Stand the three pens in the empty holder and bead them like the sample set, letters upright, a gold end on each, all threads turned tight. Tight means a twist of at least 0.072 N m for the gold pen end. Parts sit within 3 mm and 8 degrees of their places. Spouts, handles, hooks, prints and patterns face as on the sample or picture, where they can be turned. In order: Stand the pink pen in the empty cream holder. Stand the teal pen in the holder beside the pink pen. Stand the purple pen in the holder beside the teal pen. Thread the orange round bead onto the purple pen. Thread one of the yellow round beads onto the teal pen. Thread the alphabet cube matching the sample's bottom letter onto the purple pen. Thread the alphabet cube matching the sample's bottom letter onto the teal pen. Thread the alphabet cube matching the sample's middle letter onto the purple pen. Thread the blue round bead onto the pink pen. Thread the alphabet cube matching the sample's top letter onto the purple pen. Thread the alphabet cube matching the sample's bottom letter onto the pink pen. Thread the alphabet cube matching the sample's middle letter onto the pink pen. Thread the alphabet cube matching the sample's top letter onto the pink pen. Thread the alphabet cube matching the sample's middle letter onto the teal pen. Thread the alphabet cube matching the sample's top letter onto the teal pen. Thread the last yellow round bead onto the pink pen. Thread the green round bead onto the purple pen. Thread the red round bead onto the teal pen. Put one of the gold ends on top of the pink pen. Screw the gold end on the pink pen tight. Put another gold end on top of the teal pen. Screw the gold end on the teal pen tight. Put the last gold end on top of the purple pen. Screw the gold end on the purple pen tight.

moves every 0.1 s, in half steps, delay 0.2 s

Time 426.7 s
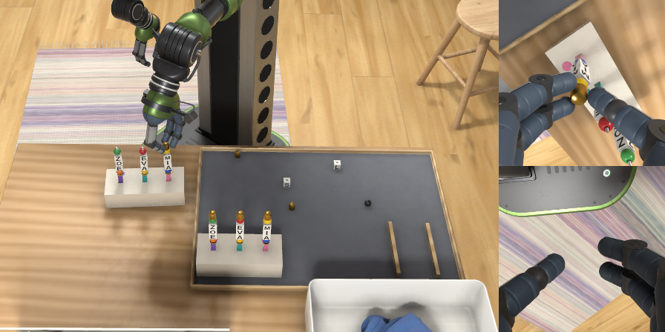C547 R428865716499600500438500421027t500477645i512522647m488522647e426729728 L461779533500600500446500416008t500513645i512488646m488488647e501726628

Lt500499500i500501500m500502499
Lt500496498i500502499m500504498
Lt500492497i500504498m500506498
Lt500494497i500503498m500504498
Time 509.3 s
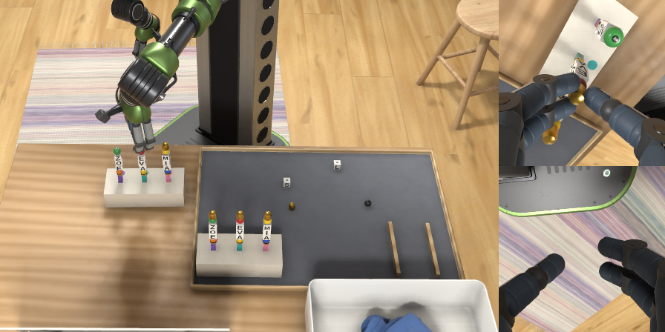C547 R428865716499600500438500421027t500477645i512522647m488522647e426729728 L447778533500600500454499589004t500510645i512490646m488488646e488710597

L498500500500400500500t500505501i500496501
L500500500500390500500t500502500i500498500m500498500
L498500498500388500500
L498502500500390500500
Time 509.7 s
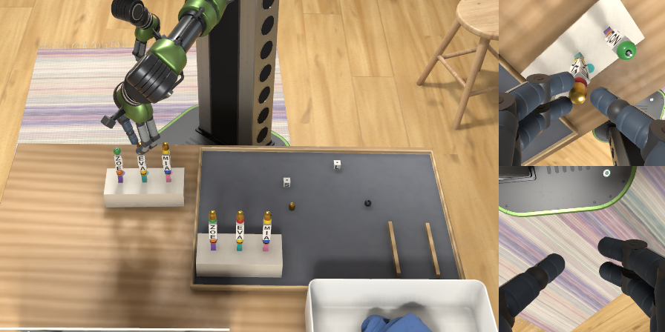C547 R428865716499600500438500421027t500477645i512522647m488522647e426729729 L447778533500600500422500562014t500516646i512485647m488485647e491713601

L498502500500390502500
L500500500500390502500
L502500500498390500500
L502500500498390500500
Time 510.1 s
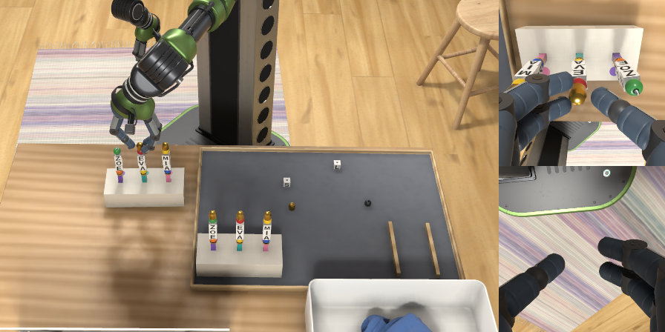C547 R428865716499600500438500421027t500477645i512522647m488522647e426729728 L447778532500600501400500497015t500516645i512484647m488484646e495720612

L502502500498390500500
L502500498498396502500t500497500i500504500m500504500
L500500500498432502500t500496500i500505500m500505500
L498502500500476502500t500496500i500505500
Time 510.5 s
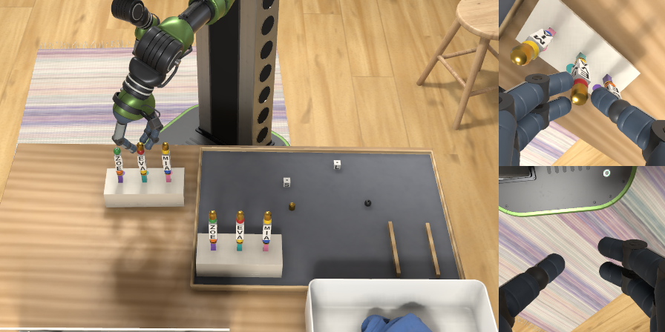C547 R428865716499600500438500421027t500477645i512522647m488522647e426729728 L448778532500600501425501434015t500516645i512485647m488484646e496724621

L499504504500532500500t500496500i500505500m500505500
L499502504500574498500t500496500i500505500m500505500
L499502504500600500500t500499500i500501500m500501500
L499502504500606500500t500496498i500503498m500502498
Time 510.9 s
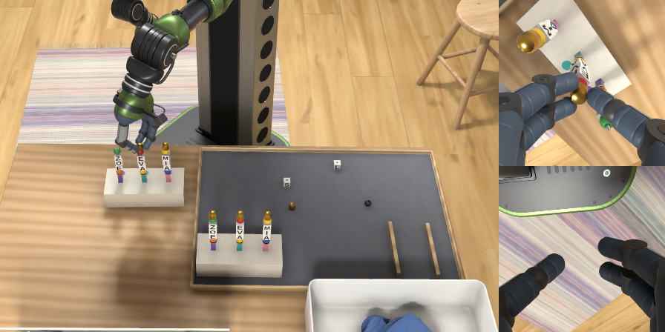C547 R428865716499600500438500421027t500477645i512522647m488522647e426729728 L447778532500600500430500428006t500512645i512489647m488489647e496724623

L499502504500608502500t500493496i500505497m500504497
L499502504500608502500t500492496i500507497m500505498
L499500504500608502500
L501500504500608502500
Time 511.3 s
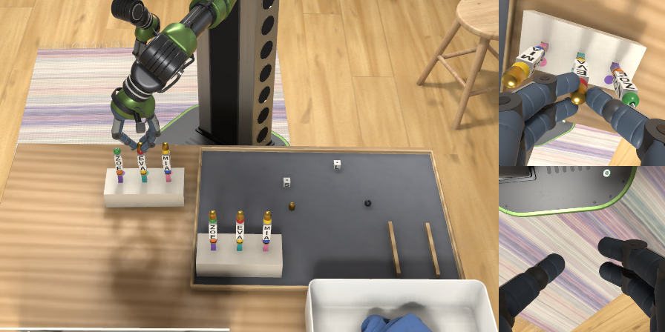C547 R428865716499600500438500421027t500477645i512522647m488522647e426729728 L447778533501600500401501486004t500511645i512490646m488490646e496722617

L501500504502608500500m500505498
L501500504502606500500
L501500504500606500500
L502500502500600500500
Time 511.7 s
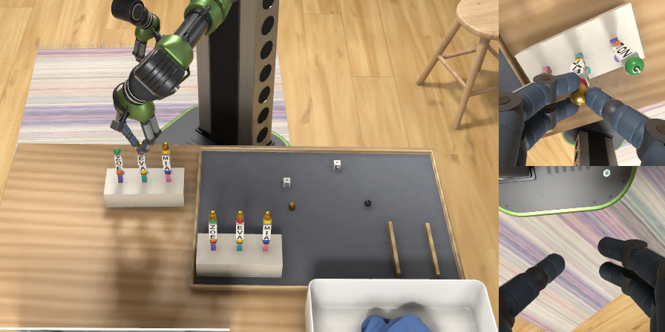C547 R428865716499600500438500421027t500477645i512522647m488522647e426729728 L447778533500600500414500551003t500511644i512490646m488491646e493717606

L501500504502570500500
L502500502502534500500
hold
L500500502
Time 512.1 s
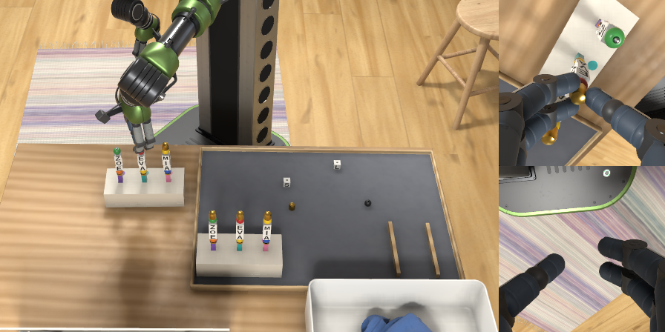C547 R428865716499600500438500421027t500477645i512522647m488522647e426729728 L447778533500600500453500588003t500511644i512490646m488491646e488710597

hold
L500500502
hold
L502500502500502500500t500497499i500504499m500502499
L502500502500506500500t500499500i500501500m500501500
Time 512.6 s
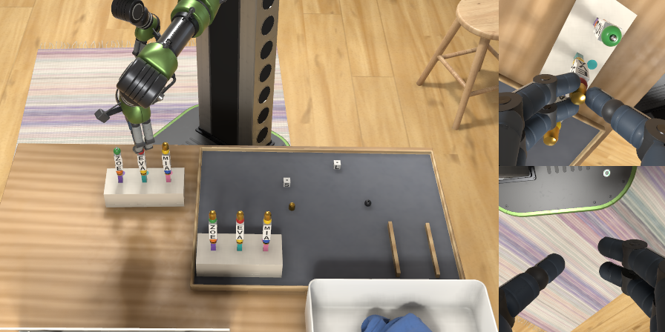C547 R428865716499600500438500421027t500477645i512522647m488522647e426729729 L447778533500600501454499589003t500511644i512490646m488491646e488709597

L500500502500486500500t500502500i500498500m500498500
L498500500498448500500t500503500i500497500m500497500
L500500500500412500500m500497500
L500500500500394500500i500498500
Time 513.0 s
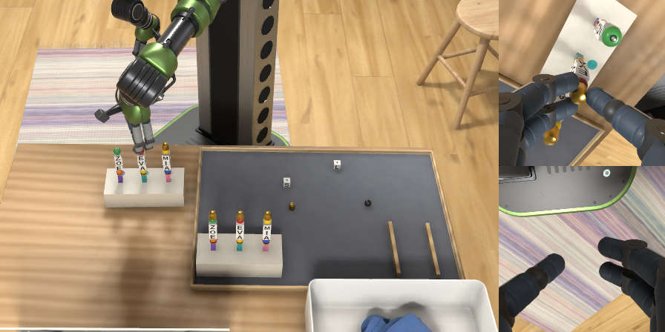C547 R428865716499600500438500421027t500477645i512522647m488522647e426729728 L447778533500600501451500587006t500512645i512489647m488490646e488709597

L500500500500390500500i500498500m500498500
L498500500500390502500t500501500i500498500m500498500
L498502500500390502500
L500502500500388500500t500502501
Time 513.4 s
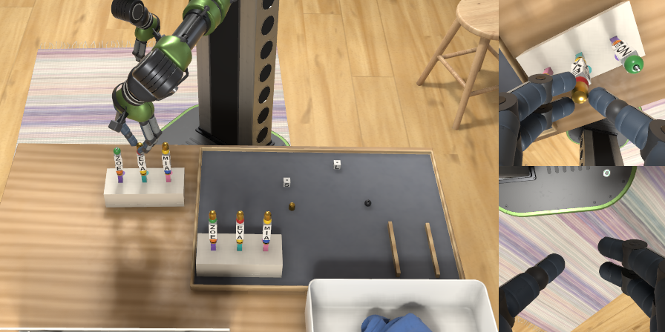C547 R428865716499600500438500421027t500477645i512522647m488522647e426729729 L447778533501600501408500540011t500514645i512486647m488487646e492716605

L500502500498388500500
L502500500498390500500m500499501
L502500500498390500500
L502500500500390500500m500499500
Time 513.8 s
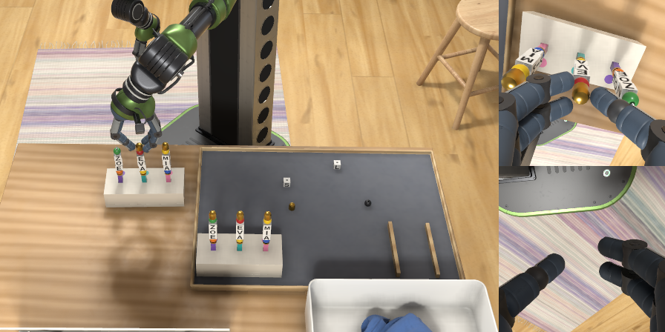C547 R428865716499600500438500421027t500477645i512522647m488522647e426729728 L447778532501600501404501471013t500516646i512485647m488486646e496722616

L500500500498412502500t500494500i500506500m500506500
hold
L500502502498506500500t500494500
L501504504500556500500t500499500i500506500m500501500
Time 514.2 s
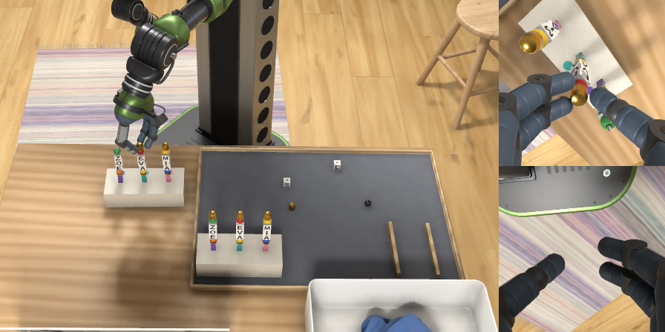C547 R428865716499600500438500421027t500477645i512522647m488522647e426729728 L447778532500600500438500421010t500514646i512487647m488487647e496724623

L501504504500590500500i500506499
L499504504500604500500t500496499i500502499m500504499
L498502502500608502500t500492497i500502498m500506498
L497502504502608502500t500489495i500504497m500508497
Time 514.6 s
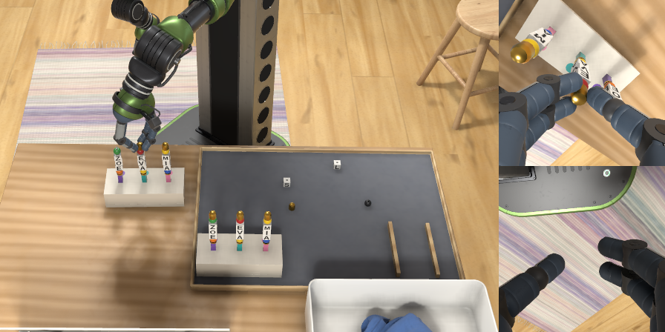C547 R428865716499600500438500421027t500477645i512522647m488522647e426729728 L447778532501600500416501446005t500513646i512492647m488489647e496724622

L499502504502608502500i500506497
L501502504500608500500m500508497
L501502504500608500500t500492497m500509497
L501502504500608500500
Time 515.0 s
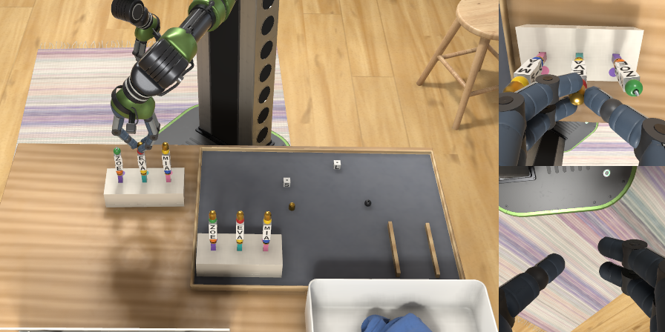C547 R428865716499600500438500421027t500477645i512522647m488522647e426729728 L447778533500600500401500511002t500510645i512492646m488489647e495720613

L501502504502606500500
L503502505502606500500
L501500504502588500500t500496498i500503499m500504498
L502500502502558500500t500499500i500499500m500499500
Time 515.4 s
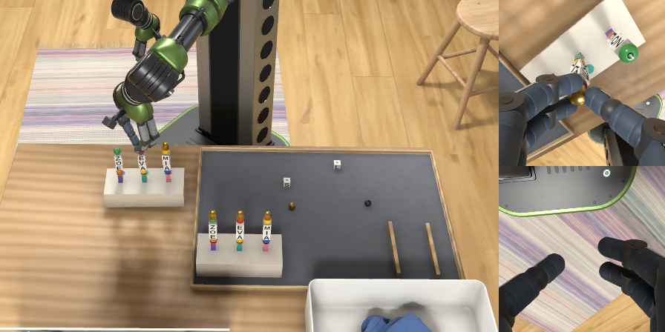C547 R428865716499600500438500421027t500477645i512522647m488522647e426729728 L447778533500600500429500571002t500510645i512492646m488489647e491714602

L500500502500506500500t500501500i500498500m500498500
L500500500500452500500t500503500i500497500m500497500
L500502500500412500500t500504500i500496500m500497500
L500502500500394500500t500504500i500496500m500497500
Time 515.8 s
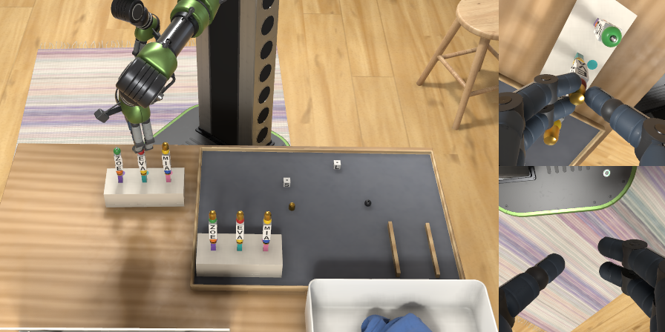C547 R428865716499600500438500421027t500477645i512522647m488522647e426729728 L447778533500600500451500587005t500511646i512491646m488487647e488710597

L498500500500388502500i500496500m500497500
L498500498500388502500m500499500
L498500498500388502500t500501500
L500500500498390500500
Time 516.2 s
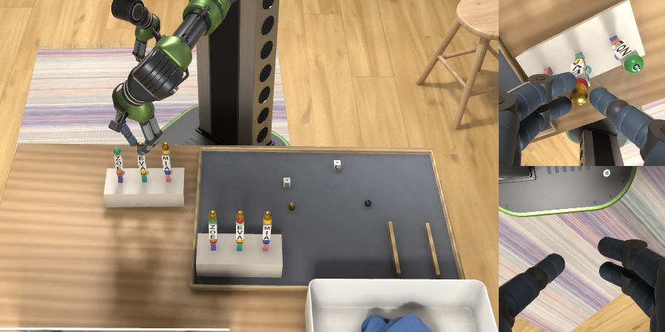C547 R428865716499600500438500421027t500477645i512522647m488522647e426729729 L447778533500600501408500539013t500515645i512486646m488484647e492716605

L500500500498390500500
L502500500498390500500
L502502500500390500500
L502502500500390500500
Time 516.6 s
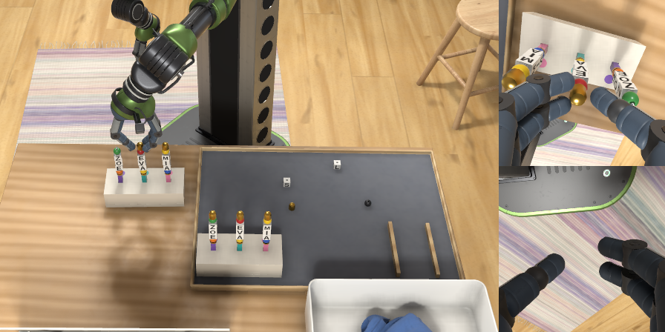C547 R428865716499600500438500421027t500477645i512522647m488522647e426729728 L447778532500600501404501471014t500516645i512485646m488484647e496722616

L500500500498412502500t500495500i500504500m500506499
L498500500
L500502502498506500500t500495500m500506500
L501504504500556500500t500495500i500504500m500505500
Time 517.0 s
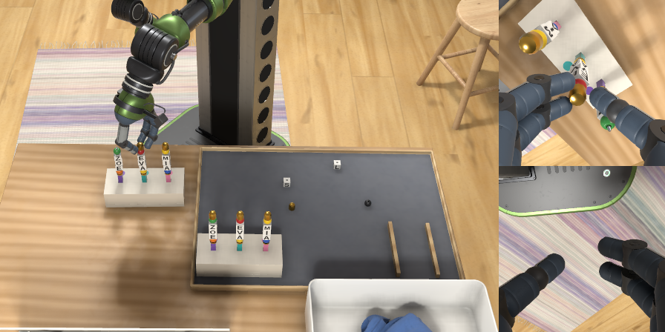C547 R428865716499600500438500421027t500477645i512522647m488522647e426729728 L447778532500600500438500421010t500514646i512487646m488487647e496724623

L501504504500590500500t500500499i500504500m500499500
L499502504500604500500t500497499i500501500m500502499
L497502504500608502500t500494497i500503498m500504498
L497502504502608502500t500490496i500505497m500507497
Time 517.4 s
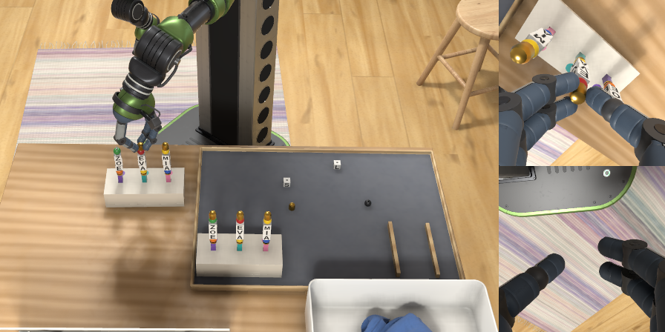C547 R428865716499600500438500421027t500477645i512522647m488522647e426729728 L447778532501600500416500446005t500512646i512490647m488489647e496724621

L499502504502608502500
L501502504500608500500t500494497m500506498
L501500504500608500500t500495498i500503499m500505499
L501500504500606500500m500504499
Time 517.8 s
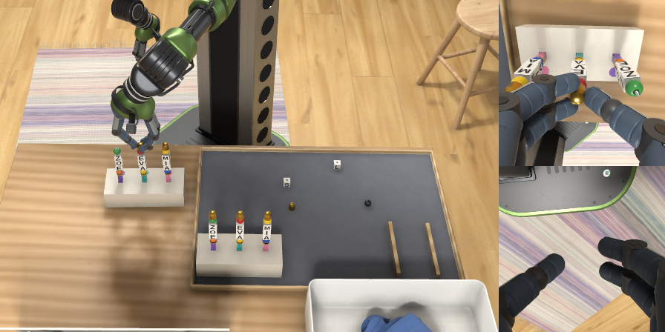C547 R428865716499600500438500421027t500477645i512522647m488522647e426729728 L447778533500600500401500511003t500510645i512490646m488490646e495720613

L501500504502606502500
L502502502502606500500
L502500502502588500500
L501500504502552500500
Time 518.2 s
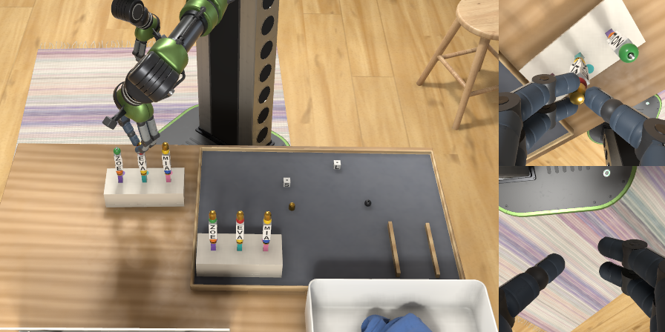C547 R428865716499600500438500421027t500477645i512522647m488522647e426729728 L447778533500600500429500571003t500510645i512490646m488490647e491714602

Lt500493498i500504499m500505498
hold
hold
Lt500495498i500504499
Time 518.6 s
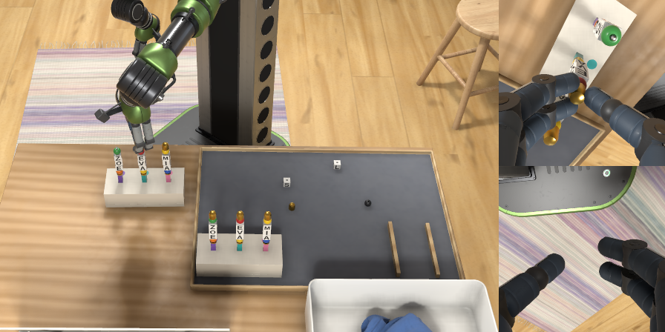C547 R428865716499600500438500421027t500477645i512522647m488522647e426729728 L447778533500600501455499589003t500510645i512489646m488490647e488709597

L500502500498502500500t500496498i500503499m500504499
L500502500498506500500t500500499i500500499m500500499
L500500500500486500500t500505500i500497500m500496500
L500500500500446500500t500506500i500496500m500495500
L500502500500412500500t500506500i500496500m500495500
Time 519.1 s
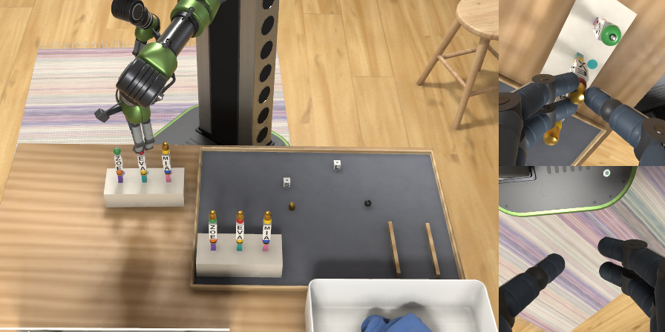C547 R428865716499600500438500421027t500477645i512522647m488522647e426729728 L447778533500600500456500590004t500510645i512489646m488490647e487709596

L498502500500394500500t500503500i500497500m500497500
L498500500500390502500m500499500
L500500500500388502500
L500500500500390502500
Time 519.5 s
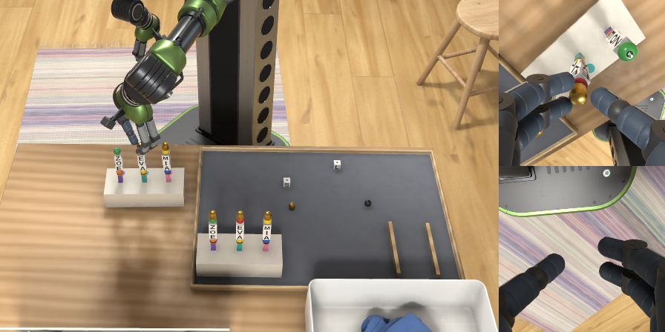C547 R428865716499600500438500421027t500477645i512522647m488522647e426729729 L447779533501600500422500562015t500516645i512485646m488485646e491714602

L500500500500390500500
L500500500498390500500
L500502500498388500500i500501500
L502502500498388500500
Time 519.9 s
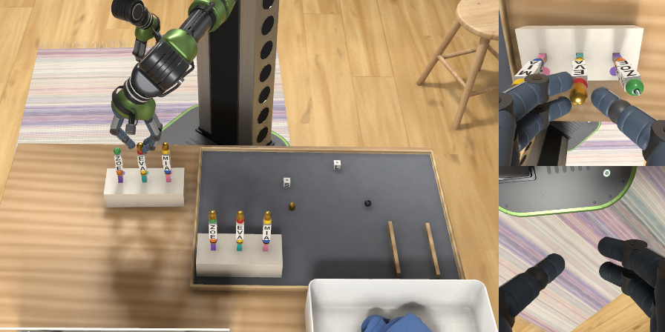C547 R428865716499600500438500421027t500477645i512522647m488522647e426729728 L447778532500600501400500497015t500516645i512484646m488484646e495721613

L502500500500390500500
L500500500498412502500t500496500i500504500m500505500
L498500500498454502500
L500502502500506500500t500496500i500504500m500505500
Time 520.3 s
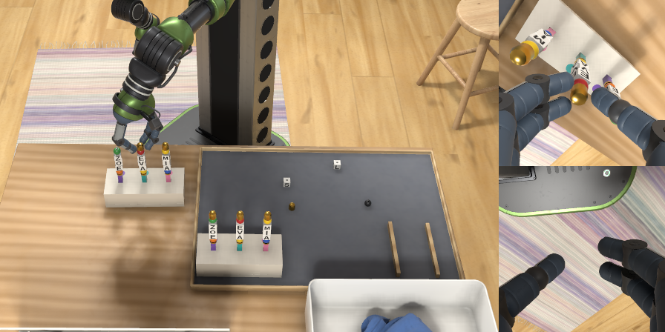C547 R428865716499600500438500421027t500477645i512522647m488522647e426729728 L448778532501600501425501433015t500516645i512485646m488484646e496724622

L501502504500556500500t500496500i500504500m500505500
L501502504500588500500t500496500i500504500m500505500
L499502504500604502500t500501500i500500501m500501500
L498502502500608502500t500497499i500502499m500501499
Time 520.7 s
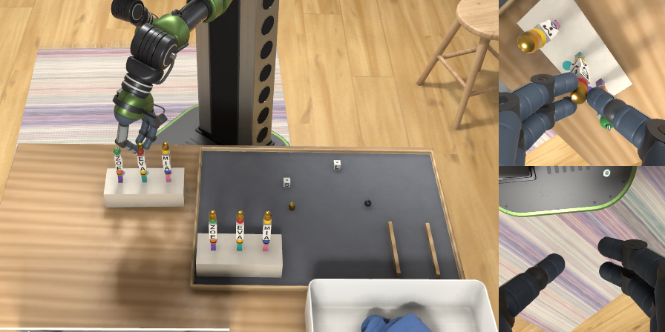C547 R428865716499600500438500421027t500477645i512522647m488522647e426729728 L447778532500600501430501428006t500512645i512489646m488489647e496724622

L497502504500608502500t500494497i500505498m500503498
L499502504500608502500t500491496i500507497m500504498
L501500504500608500500t500493497i500506497
L501500504500608500500t500495498m500502499
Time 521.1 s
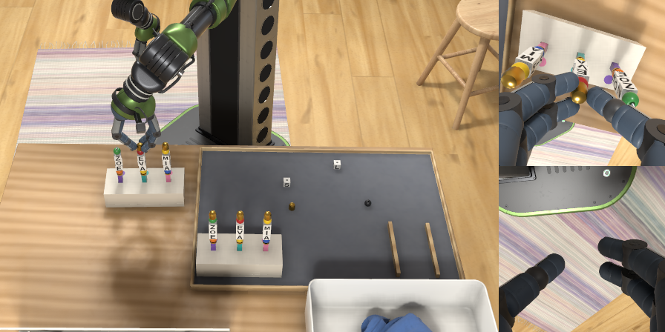C547 R428865716499600500438500421027t500477645i512522647m488522647e426729728 L447778532500600500401500486005t500512645i512489647m488491646e496721615

L501500504500608500500t500496498i500505498
L501500504502606502500
L502500502502606500500
L502500502502586500500
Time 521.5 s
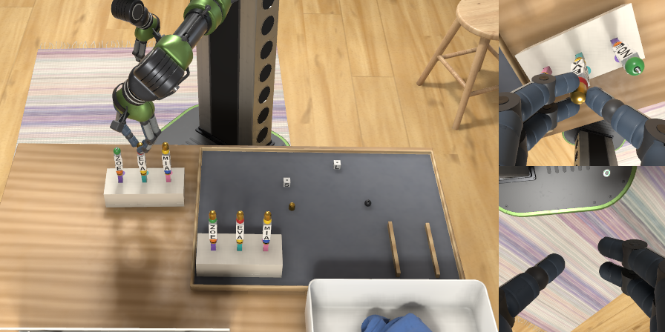C547 R428865716499600500438500421027t500477645i512522647m488522647e426729728 L447779533500600500414501551004t500511645i512489646m488491646e492716605

L501500504500552500500
L499500504
hold
hold
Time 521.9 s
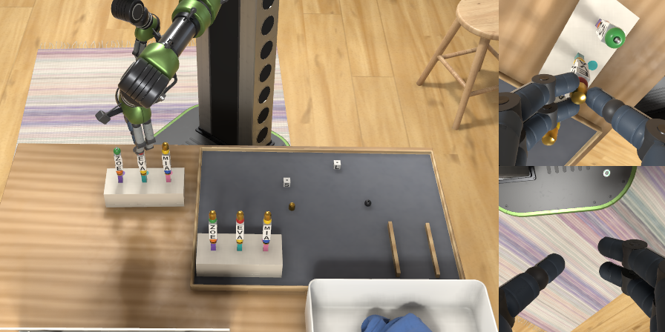C547 R428865716499600500438500421027t500477645i512522647m488522647e426729728 L447779533500600500453500588004t500511644i512489646m488491646e488710597

Lt500496499
L502500500500502500500t500498499i500503499m500501500
L502500500500506500500t500500499i500501500m500501500
L500500502500486500500t500501500i500498500m500498500
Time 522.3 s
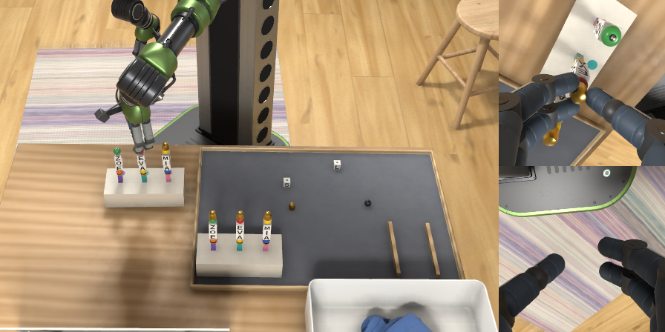C547 R428865716499600500438500421027t500477645i512522647m488522647e426729729 L447779533500600500455500589004t500511645i512489646m488491646e488710597

L498500502500446500500t500503500i500497500m500497500
L500500500500412500500
L500500500500394500500i500498500
L500500500500390500500m500497500
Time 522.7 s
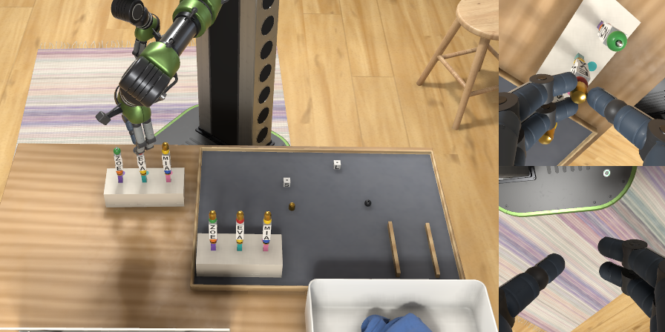C547 R428865716499600500438500421027t500477645i512522647m488522647e426729728 L447778533500600500439500580008t500514645i512487647m488490646e488711598

L500500500500388502500i500499500m500497500
L500502500500388502500t500501501i500499500
L500502500500390502500m500498501
L500502500500390500500
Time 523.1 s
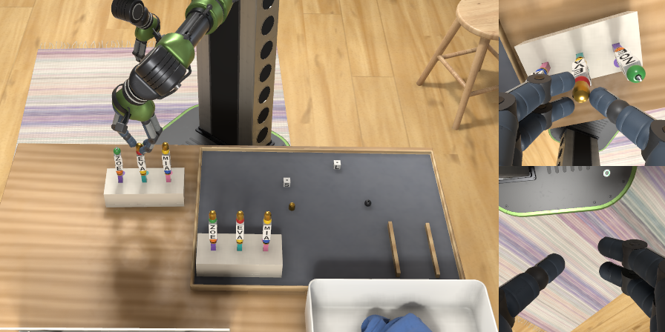C547 R428865716499600500438500421027t500477645i512522647m488522647e426729729 L447778532500600501403500523012t500515645i512486647m488487646e494718608

L500500500498390500500
L500500500498390500500
L500500500498390500500
L500500498498412502500t500495500i500505500m500506500
